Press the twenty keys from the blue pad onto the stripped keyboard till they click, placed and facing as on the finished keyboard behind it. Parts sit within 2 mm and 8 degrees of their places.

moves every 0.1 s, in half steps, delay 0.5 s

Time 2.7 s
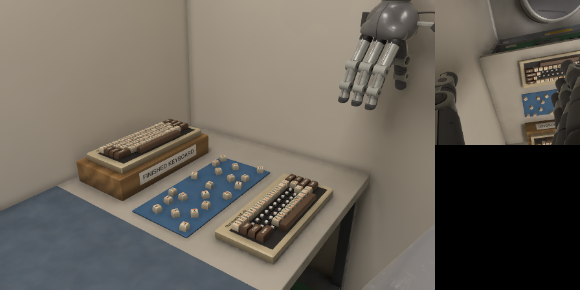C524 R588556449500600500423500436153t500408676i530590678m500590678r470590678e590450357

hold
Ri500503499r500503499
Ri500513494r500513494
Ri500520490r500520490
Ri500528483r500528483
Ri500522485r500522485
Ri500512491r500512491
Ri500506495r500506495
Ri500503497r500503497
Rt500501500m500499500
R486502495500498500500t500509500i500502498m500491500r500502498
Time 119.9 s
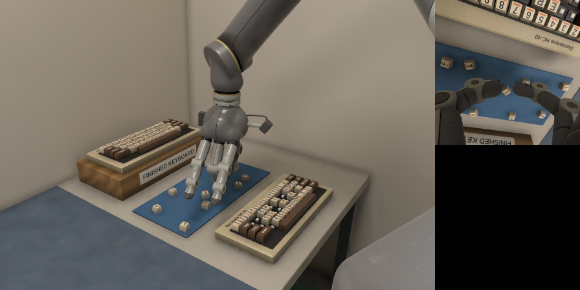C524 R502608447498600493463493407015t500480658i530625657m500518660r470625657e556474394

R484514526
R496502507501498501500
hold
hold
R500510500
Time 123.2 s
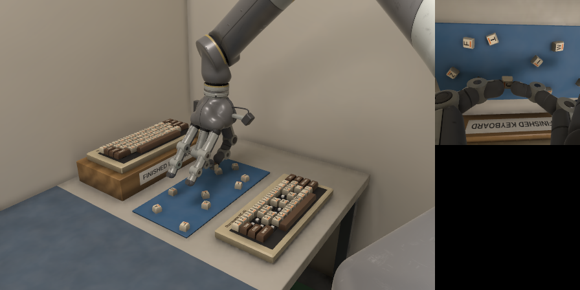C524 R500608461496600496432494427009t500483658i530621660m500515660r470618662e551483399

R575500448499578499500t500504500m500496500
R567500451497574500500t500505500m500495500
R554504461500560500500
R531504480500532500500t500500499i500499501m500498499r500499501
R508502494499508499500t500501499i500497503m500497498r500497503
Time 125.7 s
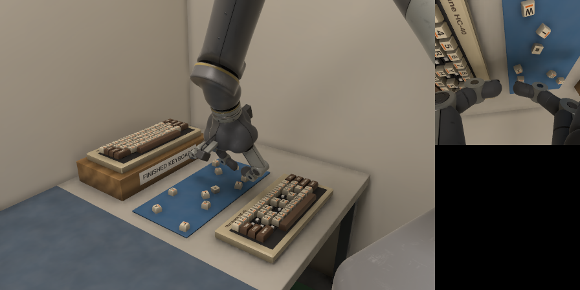C524 R511605448521591537428489569016t500480658i530625657m500518660r470625657e524466366

R500550500
R501534499
hold
R500500500
hold
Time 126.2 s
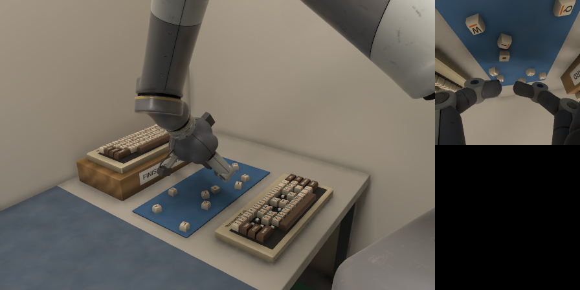C524 R499609453537580548433487573016t500480658i530625657m500518660r470625657e504481362

R500502500
R500510500
R500518500500498500500
R500520500500496500500
R500514500
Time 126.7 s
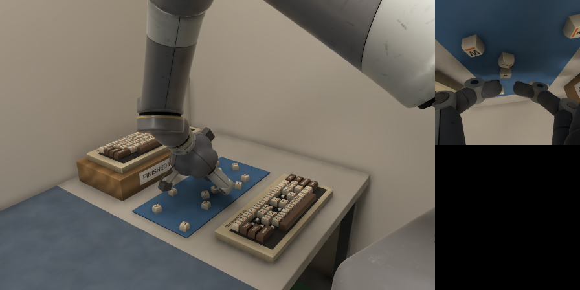C524 R498616453537580548433487573016t500479658i530625657m500518660r470625657e501485363

hold
hold
R500500500t500504500m500497500
Rt500506500m500495500
Rm500495500
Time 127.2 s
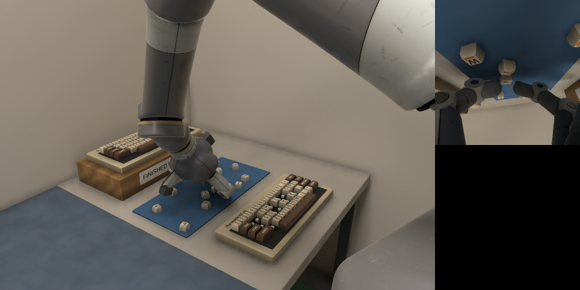C524 R498619453536580549432487572016t500479658i530625657m500518660r470625657e500487363

Rt500499500m500499500
Rt500501499i500498501m500497498r500498502
Ri500496504r500495504
Ri500495504m500497498r500494505
Rt500502499i500492506r500495504
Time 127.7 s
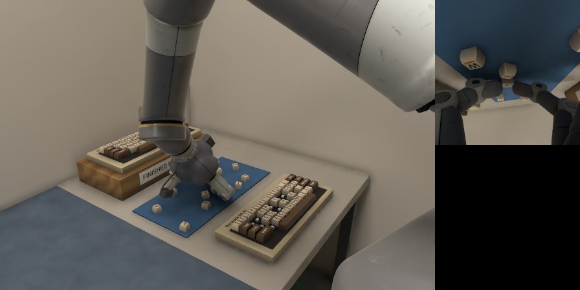C524 R498620453536580549432487572012t500482658i530625657m500516660r470625657e500488363

Rr500493505
Ri500493505m500497499r500493505
hold
R500490500i500496503r500496503
R500476500
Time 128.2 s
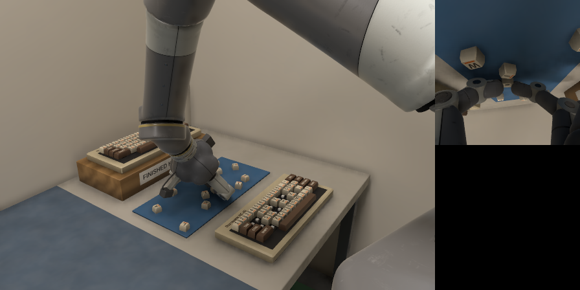C524 R498620453536580549432487572010t500482658i530621660m500515660r470620661e500488363

R500478500
R503492500
hold
hold
R503494500492500511500
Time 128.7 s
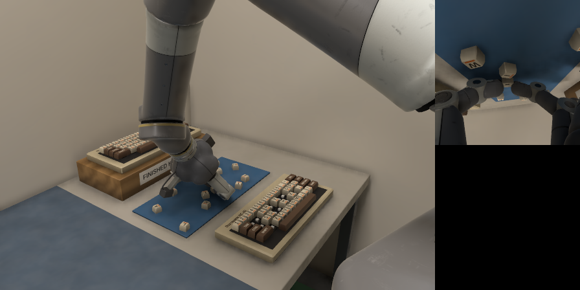C524 R498619453536580549432487572010t500482658i530612667m500515660r470613666e500487363

R506488500482500522500
R510488501477500530500e580450552
R510494501472500535500e589456558
R507498501472500535500e596466562
R509498503472500535500e602476564
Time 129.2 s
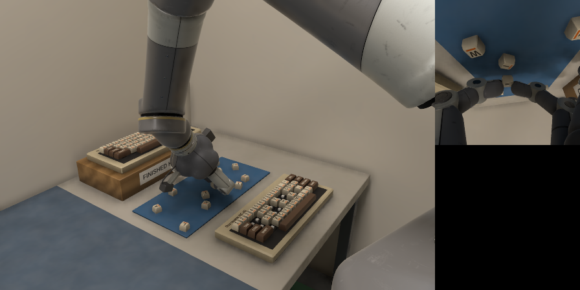C524 R498616453536580549432487572010t500482658i530611668m500515660r470611668e501485363

R510498501472500535500e605484562
R509496503474500536500e605494562
R509498503472500537500e606504560
R509500503471500539500e603516560
R511502503471500539500e600526557
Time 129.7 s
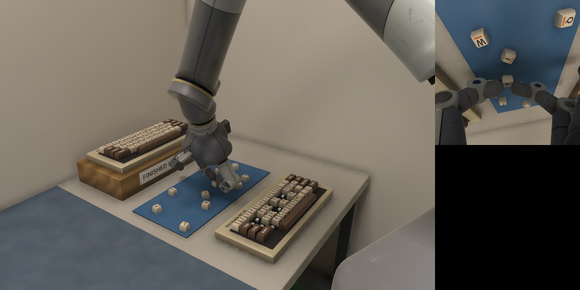C524 R500615453513594530436485575010t500482658i530611668m500515660r470611668e521474376

R513502501466500545500e600540560
R510502501461500549500e602560564
R510502504466500545500e590564556
R509502503475502534500
R503514500486502520500
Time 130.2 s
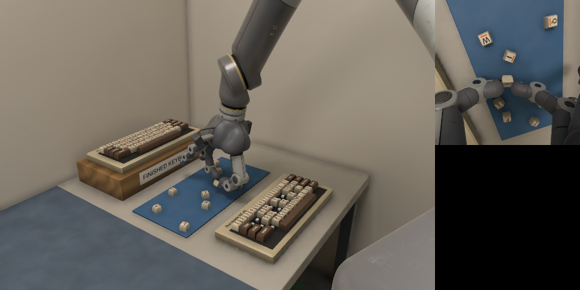C524 R501615452481598506441484579010t500482658i530611668m500515660r470611668e548474391

R500528500495500509500
R500528500
R501518501
R501508499
hold
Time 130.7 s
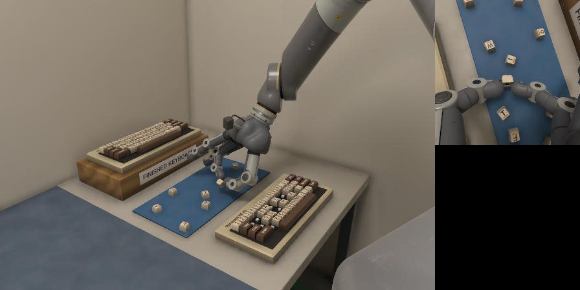C524 R503615452447582479446486583010t500482658i530611668m500515660r470611668e570487405

hold
hold
Rt500501499m500499499
Rt500501500m500499500
Rt500498500m500501500r500499500
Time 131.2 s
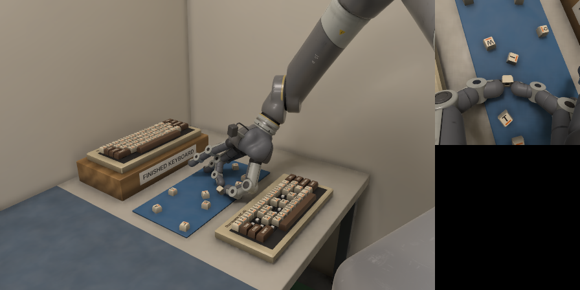C524 R503620452444580478447486584010t500482658i530611668m500515660r470612667e573493408

Rt500497500m500503500r500499500
Rr500500501
Rr500499501
Rr500499501
Rr500494504
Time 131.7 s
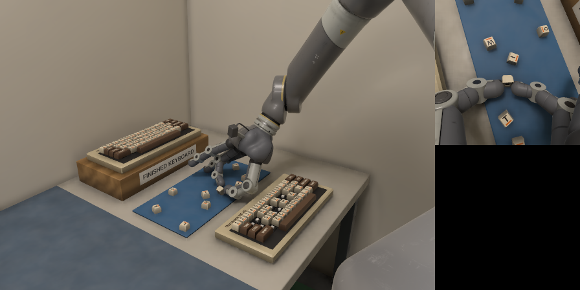C524 R503620452444580478447486584010t500482658i530611668m500516660r470612667e573492408

Rr500500499
Rr500501498
R499492499r500502497
R499472499r500502497
R499466499503500494500r500499499
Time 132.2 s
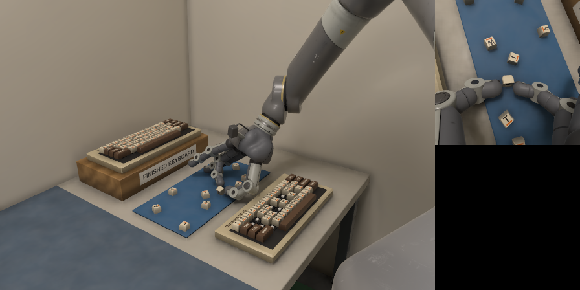C524 R503620452444580478447486584015t500480658i530611668m500518660r470611668e573492408

R499478499510500484500i500507495r500510493
R496492496519500471500i500510492r500512491
R494498494532500458500i500511492r500512491e421436446
R494496494537500453500i500508494e411438440
R493494496533502457500i500505496r500512489e410454441
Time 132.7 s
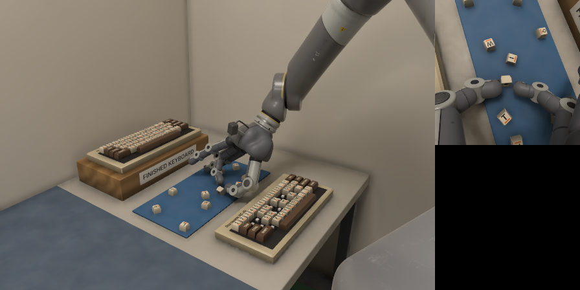C524 R503618452444580478447486584016t500480658i530611668m500518660r470607671e573490407

R494498497529502461500e407470444
R494500497528500463500e403480443
R494498497528500465500r500509492
R496500496526500467500i500502498r500505496e398500438
R494500497526500467500r500505496e403510440
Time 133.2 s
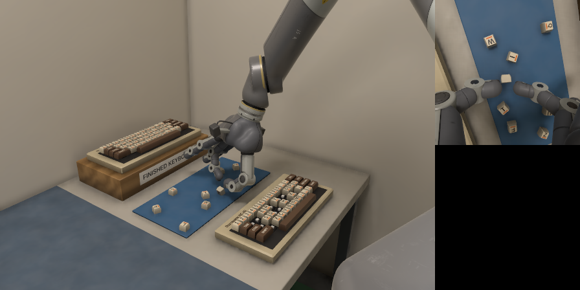C524 R503615452470595497443484581016t500480658i530623659m500518660r470613667e557476396

R496500499526500464500e400520437
R494502497526500464500r500501499e400530437
R496502496526500464500r500501499e405538440
R497502497526500467500
R496502499522500471500r500502498
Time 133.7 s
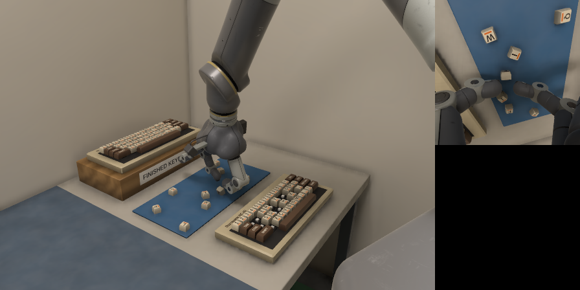C524 R502615451501598522439484577016t500480658i530623659m500518660r470622659e532472381

R496502499514500483500
R500504500507500493500
R504504501
hold
hold
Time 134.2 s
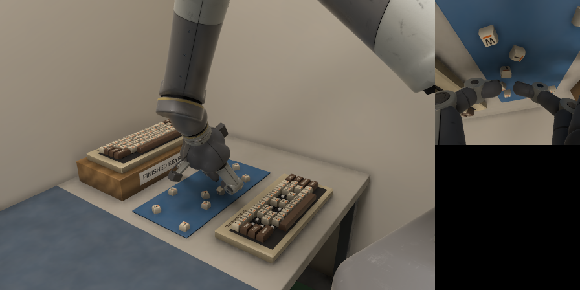C524 R502615451532584545434486574016t500480658i530623659m500518660r470623658e504481362

hold
R503512503500496500500
R502522504500492500500
R503520503
R501512501
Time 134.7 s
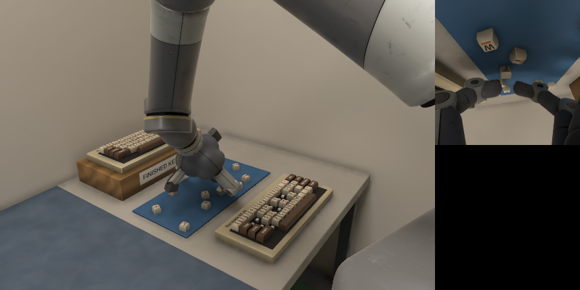C524 R502615451536580548433486573016t500480658i530623659m500518660r470623659e501484360

hold
R500502500
hold
hold
hold
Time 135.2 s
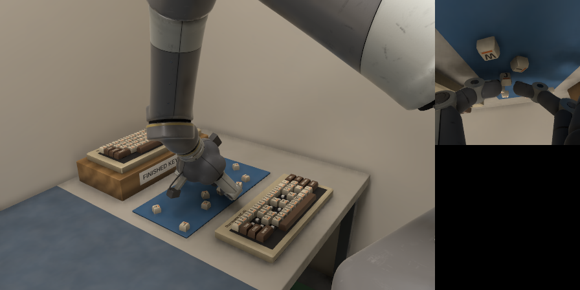C524 R502619452535580550430486571016t500480658i530623659m500518660r470623659e500486361

Rt500505500i500502498m500495500r500502498
hold
Rm500495500
Rt500500499i500501499m500497498r500501499
Ri500499501r500499501
